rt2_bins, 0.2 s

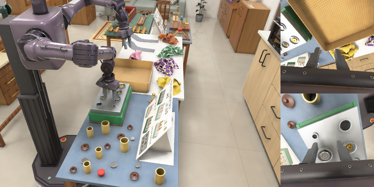R 389 -97 160, 0 0 -100, -91 41 1, 46. L 483 307 306, 20 -17 -96, 66 76 0, 36. Base. Camera 536 -1143 937, 2 81 -58, 100 -1 3

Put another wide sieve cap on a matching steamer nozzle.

0 133 90 123 128 128 128 148 128 128 128 128 128 128 171 128 128 128
